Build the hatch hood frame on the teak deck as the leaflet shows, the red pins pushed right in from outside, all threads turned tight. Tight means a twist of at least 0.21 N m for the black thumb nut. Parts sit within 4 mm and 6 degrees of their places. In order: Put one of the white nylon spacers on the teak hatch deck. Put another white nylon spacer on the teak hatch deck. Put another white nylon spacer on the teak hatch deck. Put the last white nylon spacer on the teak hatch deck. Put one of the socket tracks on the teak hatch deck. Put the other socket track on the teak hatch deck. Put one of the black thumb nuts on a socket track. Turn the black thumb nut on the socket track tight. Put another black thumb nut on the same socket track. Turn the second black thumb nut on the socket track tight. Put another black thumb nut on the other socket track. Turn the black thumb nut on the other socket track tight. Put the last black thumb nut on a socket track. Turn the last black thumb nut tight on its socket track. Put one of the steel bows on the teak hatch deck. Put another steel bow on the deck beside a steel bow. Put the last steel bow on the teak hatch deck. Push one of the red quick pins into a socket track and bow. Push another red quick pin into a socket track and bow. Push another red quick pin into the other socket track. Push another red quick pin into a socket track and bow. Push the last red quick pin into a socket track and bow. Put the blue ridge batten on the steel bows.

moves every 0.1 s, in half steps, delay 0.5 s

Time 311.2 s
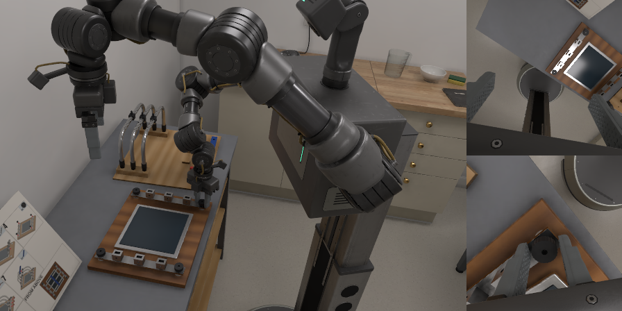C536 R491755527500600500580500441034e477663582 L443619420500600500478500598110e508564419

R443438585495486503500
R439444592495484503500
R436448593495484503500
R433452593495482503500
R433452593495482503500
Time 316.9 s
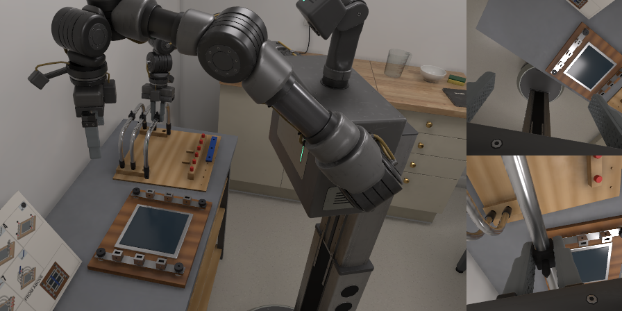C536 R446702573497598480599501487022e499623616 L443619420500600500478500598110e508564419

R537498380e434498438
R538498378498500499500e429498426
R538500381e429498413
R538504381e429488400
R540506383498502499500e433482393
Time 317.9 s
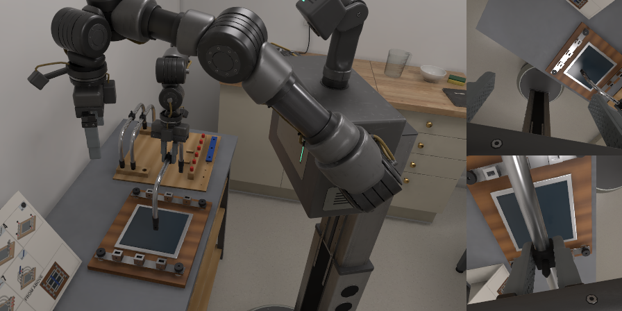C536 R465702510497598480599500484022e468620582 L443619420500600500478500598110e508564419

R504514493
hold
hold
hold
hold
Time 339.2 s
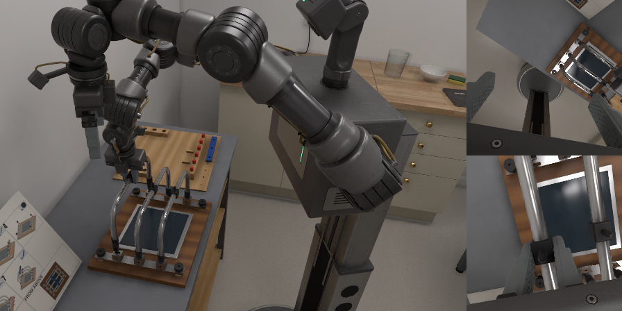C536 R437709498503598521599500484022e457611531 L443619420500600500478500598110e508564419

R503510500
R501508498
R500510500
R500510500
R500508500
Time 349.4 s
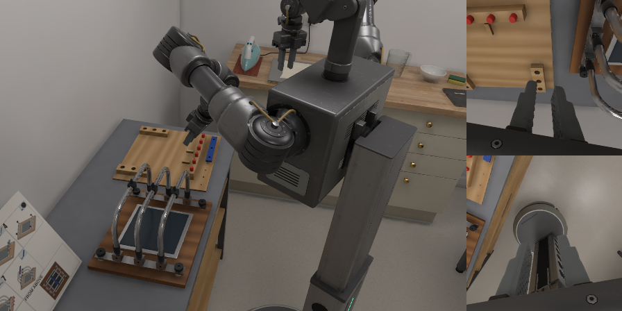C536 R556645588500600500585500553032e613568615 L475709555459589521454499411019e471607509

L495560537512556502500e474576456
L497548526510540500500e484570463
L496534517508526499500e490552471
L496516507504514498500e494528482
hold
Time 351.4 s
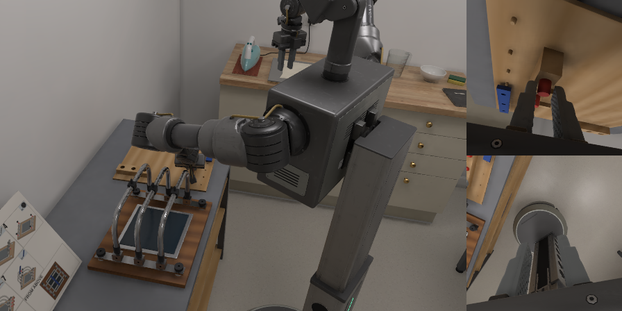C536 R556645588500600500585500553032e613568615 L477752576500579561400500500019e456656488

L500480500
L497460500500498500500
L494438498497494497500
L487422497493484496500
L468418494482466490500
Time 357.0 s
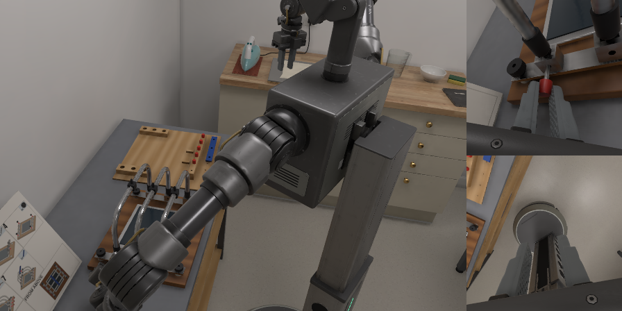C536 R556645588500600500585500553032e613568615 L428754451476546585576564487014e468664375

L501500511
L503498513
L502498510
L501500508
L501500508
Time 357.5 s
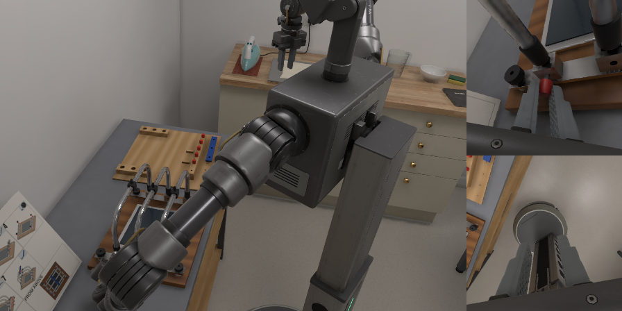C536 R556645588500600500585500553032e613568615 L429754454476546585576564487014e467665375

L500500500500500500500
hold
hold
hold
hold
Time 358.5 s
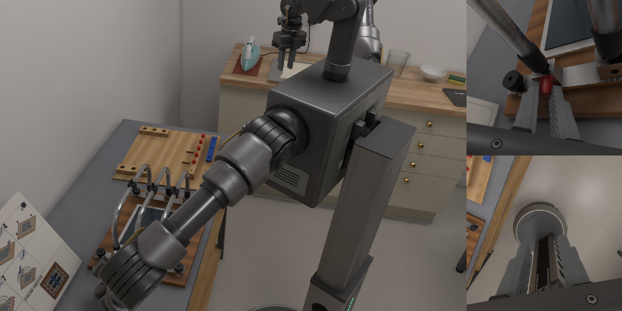C536 R556645588500600500585500553032e613568615 L429754456476546585576564487014e467665376

hold
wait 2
L498500490
L495498472
L490492465498504499500
L480478473494508498500
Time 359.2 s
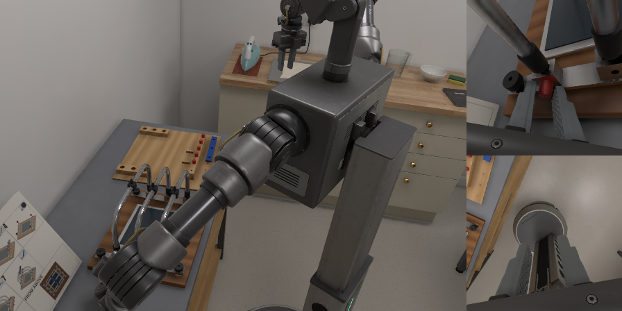C536 R556645588500600500585500553032e613568615 L429754456475546585576564487024e467665376

L470464499490516497500
L464456528483524496500
L464450556477530496500
L466446578473534498500
L475448593470538501500
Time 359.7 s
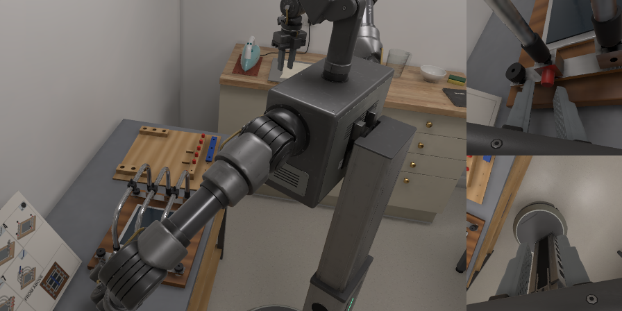C536 R556645588500600500585500553032e613568615 L427753451477547585576563485024e467661374

L484454601469540503500
L492460607471540507500
L502468613471538510500
L509474614473536511500e442482621
L515478616476536514500
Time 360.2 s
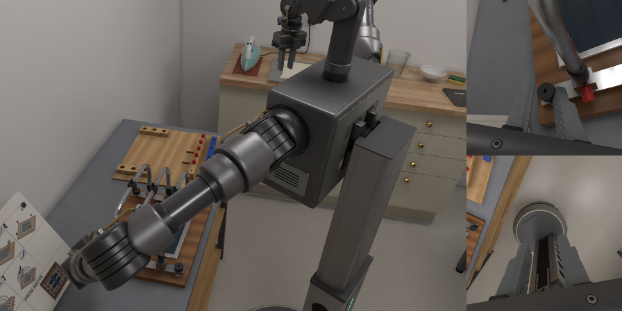C536 R556645588500600500585500553032e613568615 L418740464499563578570556455024e455651382

L521482616478536518500
L525486617479536519500
L530488618482536519500
L534492616483536520500
L538494617487536523500
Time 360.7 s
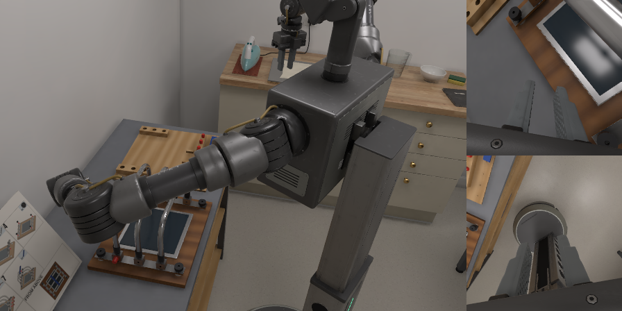C536 R556645588500600500585500553032e613568615 L418732490516580559546546425024e443649405

L541496614488536524500
L542498613490538525500
L545500612493538528500
L550502612496540530500e547482625
L554504610497542532500e557484617
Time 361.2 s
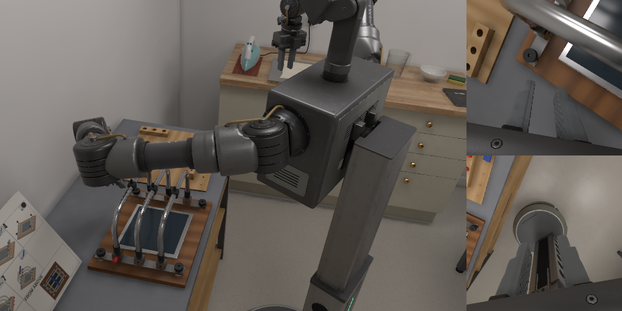C536 R556645588500600500585500553032e613568615 L426728525516592536506535407024e437643450

L560506607500544531500e561492608
L565512600504546532500e561500589
L571516593509550533500
L577520582512554533500
L585528570516556534500
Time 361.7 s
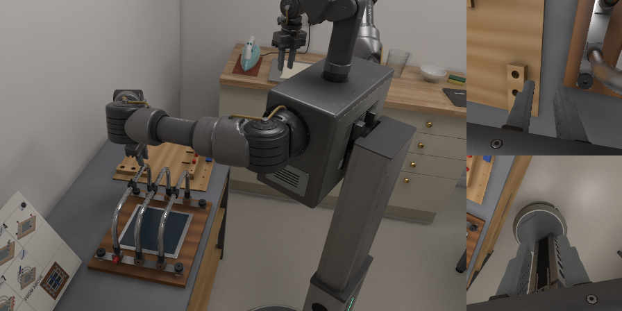C536 R556645588500600500585500553032e613568615 L437728552505597526469526409024e445640478

L589532558520558532500
L585538542521554528500
L575544526522546521500
L558544512517534514500
L534538502512520507500
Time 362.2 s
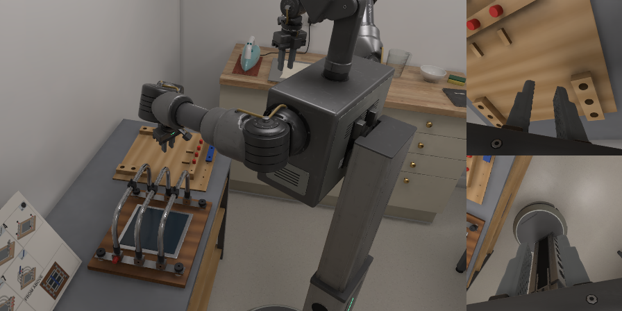C536 R556645588500600500585500553032e613568615 L455731578489594532426513434024e461640500

L516528500506510502500
L504514498
hold
hold
hold
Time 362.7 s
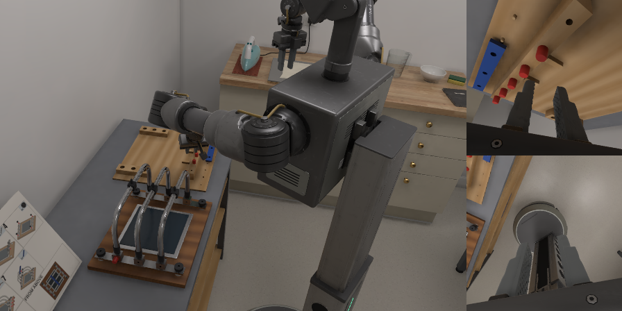C536 R556645588500600500585500553032e613568615 L476742589486584553403501474024e466648503

hold
L500514500
L500528500
L500532500
L498528499
L500516497
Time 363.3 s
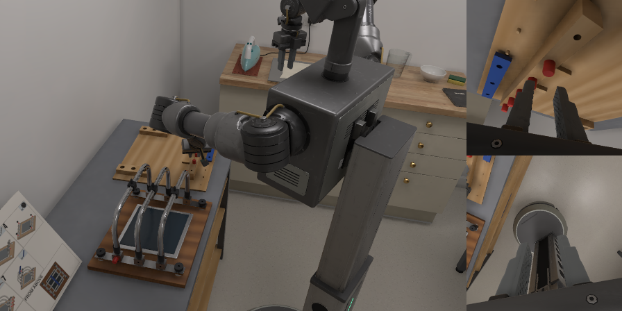C536 R556645588500600500585500553032e613568615 L478745589488582556402500478024e467651503

L500506497
hold
hold
L500500500502500501476
hold
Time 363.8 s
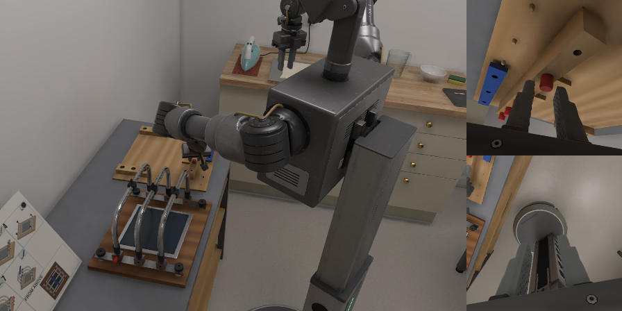C536 R556645588500600500585500553032e613568615 L478752589488582556402501478024e469656503

hold
hold
L500496500
L500480500
L500460500498500499500
L499442494496498499500
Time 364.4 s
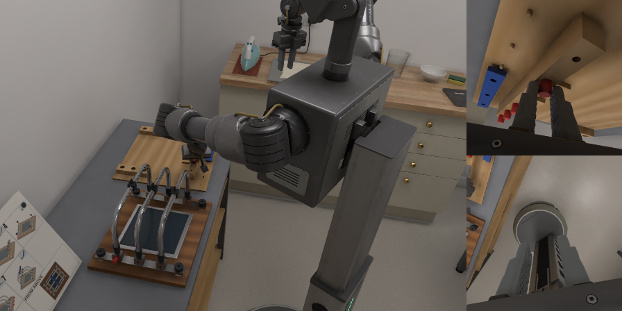C536 R556645588500600500585500553032e613568615 L478752589488582556402500478014e469656503

L501430486496494499500
L503430461490482497500
L504434436484470494500
L504438410476458491500
L506444393472450487500
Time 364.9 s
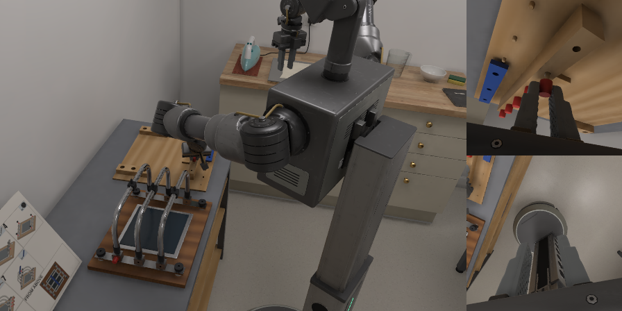C536 R556645588500600500585500553032e613568615 L478746588488582556402500478013e466650502

L505450384473446483500
L504454382474446481500e480444486
L502456382474444478500e482428485
Re500496500 L499456379474442476500e475420471
L499456382479442472500e467422452
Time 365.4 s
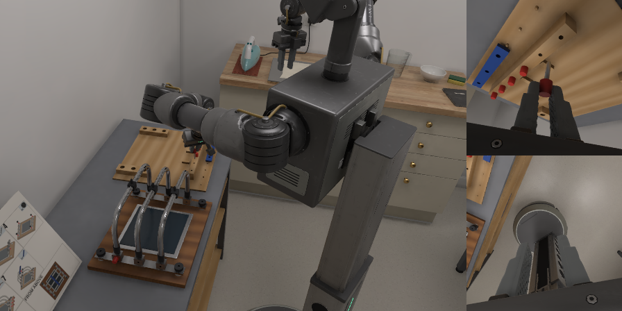C536 R556645588500600500585500553032e613568615 L479730576481588543409501458013e461639500

L499458382481442469500e453446425
L495458384486444467500e445472403
L492460384488442467500
L489462387492442465500
L488464389494442464500
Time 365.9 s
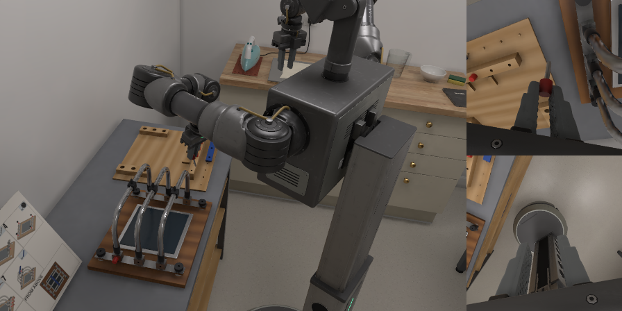C536 R556645588500600500585500553032e613568615 L479716542486598511445501417013e452619492

L486468392499442463500
L484472394504440464500
L479480394508440465500
L475486396512442466500
L469496399516444469500
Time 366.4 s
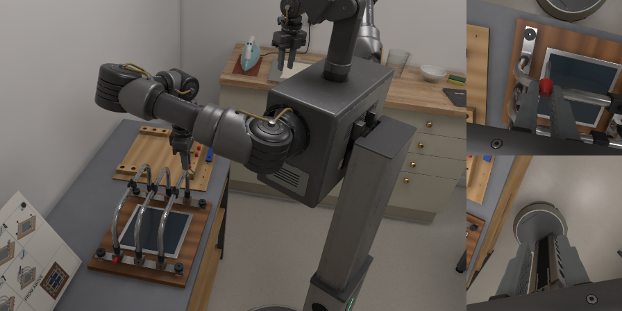C536 R556645588500600500585500553032e613568615 L477705512513599501494502400013e438615458

L464504403516444472500
L458516406519444474500
L454526408522444477500
L452540411524446481500
L450554417524450484500
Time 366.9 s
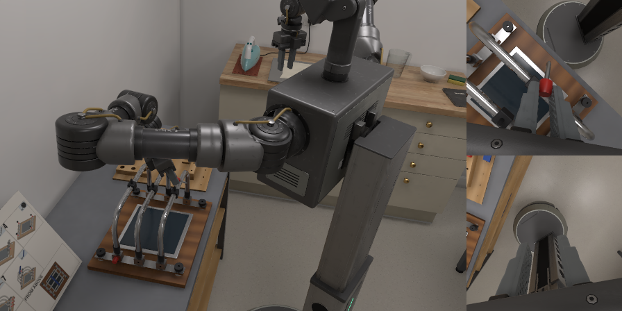C536 R556645588500600500585500553032e613568615 L471699484538590522547501412014e440623404

L450570425523454488500
L453584435520458491500
L458596450518464494500
L465606461517470496500
L473614473513476497500
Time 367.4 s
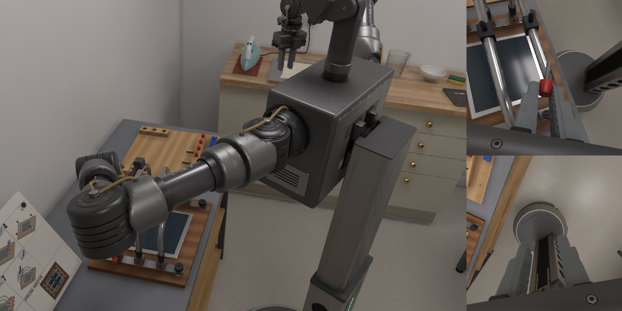C536 R556645588500600500585500553032e613568615 L459706460537573558584500446014e464629367

L482614485508484499500e452566559
L491602498506490499500e464576556
L495586506503494500500e481576544
L502566507e492558532
L504544508
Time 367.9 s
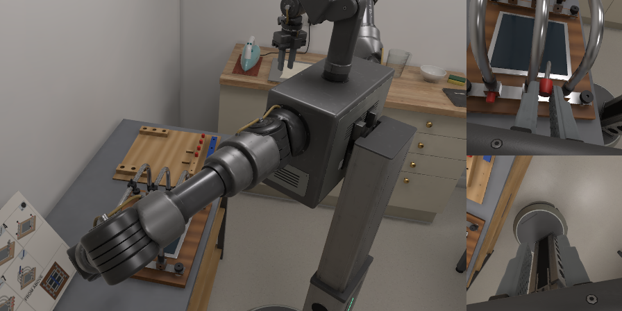C536 R556645588500600500585500553032e613568615 L447731445519558579597500477014e463636368

L502522507
hold
hold
hold
L502500501
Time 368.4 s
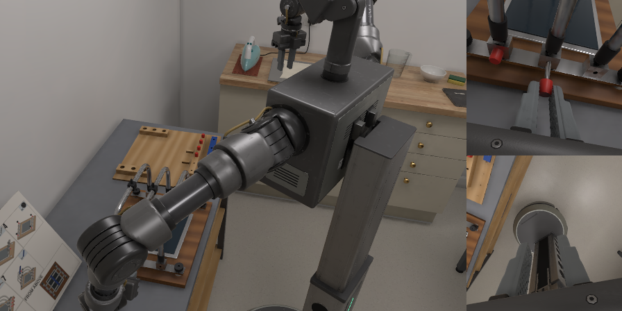C536 R556645588500600500585500553032e613568615 L445753443514555582599500483014e458653379

L503500505
L504500508
L504500511
L504500511
L503498513500498500500
L501498511
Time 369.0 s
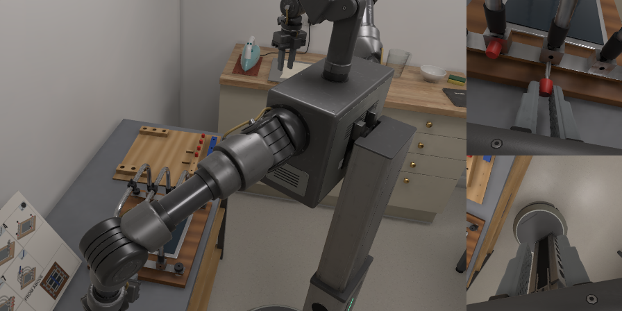C536 R556645588500600500585500553032e613568615 L445755444514556582599500483014e458653379

L502500510
L501500511
L503500513
L503500513
L501500511
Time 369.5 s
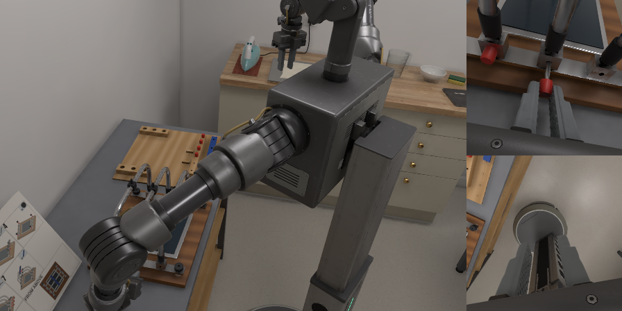C536 R556645588500600500585500553032e613568615 L446755447513556582599500484014e458654380

L501498511
L501498511
L503500513
L503500513
L502500510
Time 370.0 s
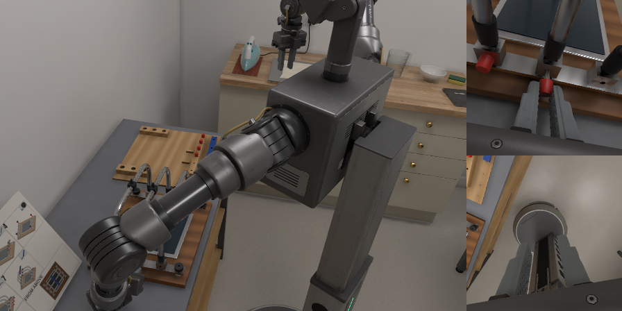C536 R556645588500600500585500553032e613568615 L447755450513556582599500484014e457654381

L501500508
L500500500
hold
hold
hold
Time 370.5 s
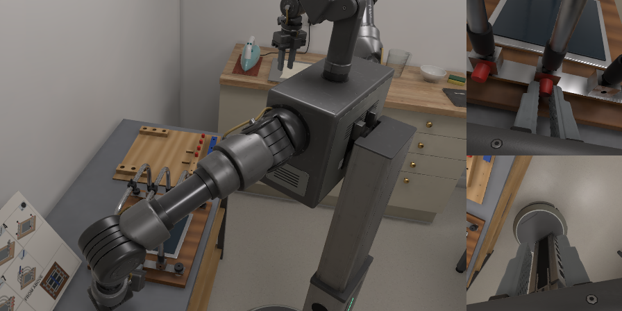C536 R556645588500600500585500553032e613568615 L447755453513556582599500484014e457654382

hold
hold
hold
hold
L502500501
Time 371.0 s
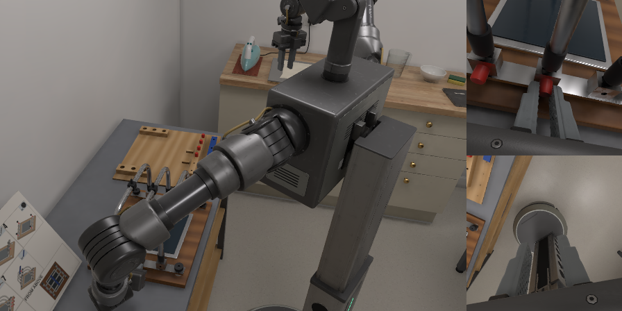C536 R556645588500600500585500553032e613568615 L447755453513555582599500484014e457654382

hold
hold
L502500501500500500512
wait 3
L498498493
L495496478
L494482469
L496460476500502500500
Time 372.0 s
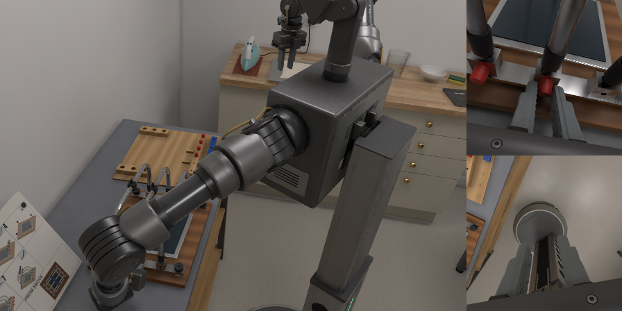C536 R556645588500600500585500553032e613568615 L448755453513556582599500484026e457654382

L497434487499504502500
L498410493497506500500
L497392503494510501500
L499384514492516501500
L499386530487526503500
